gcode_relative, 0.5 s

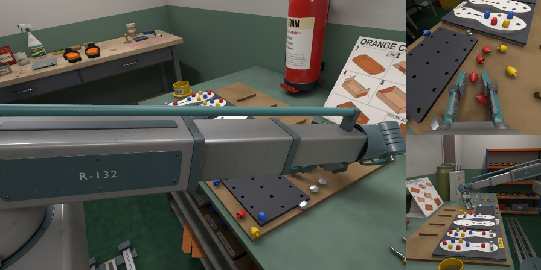R 681 59 31, -41 70 -59, 86 50 -1, 32. Base. Camera 252 -359 525, 31 78 -54, 89 -44 -12

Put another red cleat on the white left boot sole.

G91 G1 X0.0 Y0.0 Z0.0 A0.2 B-0.1 C-0.5 S1.1
